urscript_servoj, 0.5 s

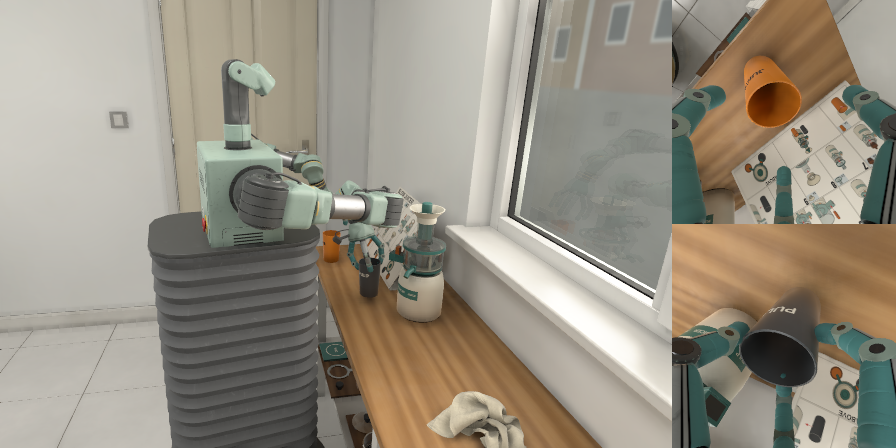R joints 78 -14 -97 78 -156 125 160, 446 118 127, 21 -27 -94, 37 91 -18, 67, tips 0 -45 146, 36 20 146, -33 19 146. L joints 85 84 -100 117 -133 74 87, 430 470 163, 33 5 -94, 32 93 17, 121, tips 0 69 147, 59 -34 146, -59 -34 147. Torso joints 380. Base. Camera -133 -1144 740, 32 89 -32, 94 -34 2
servoj([1.3566, -0.2472, -1.6909, 1.3555, -2.7256, 2.1758, 2.7861]) # right
rq_move(135) # right
set_thumb([0.000, -0.045, 0.146]) # right
set_index([0.036, 0.020, 0.146]) # right
set_middle([-0.033, 0.019, 0.146]) # right
servoj([1.4880, 1.4731, -1.7420, 2.0409, -2.3227, 1.2999, 1.5270]) # left
rq_move(38) # left
set_thumb([0.000, 0.069, 0.147]) # left
set_index([0.059, -0.034, 0.146]) # left
set_middle([-0.059, -0.034, 0.147]) # left
set_torso([0.380])
set_base([0.000, 0.000, 0.0000])

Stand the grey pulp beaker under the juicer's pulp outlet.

servoj([1.3341, -0.1764, -1.6898, 1.2944, -2.7257, 2.0909, 2.7210]) # right
rq_move(162) # right
set_thumb([0.000, -0.036, 0.145]) # right
set_index([0.020, 0.013, 0.142]) # right
set_middle([-0.017, 0.013, 0.142]) # right
servoj([1.4871, 1.4745, -1.7420, 2.0408, -2.3231, 1.2975, 1.5281]) # left
set_thumb([0.000, 0.068, 0.146]) # left
set_index([0.059, -0.035, 0.146]) # left
set_middle([-0.059, -0.035, 0.146]) # left
set_base([0.000, 0.000, 0.0002])
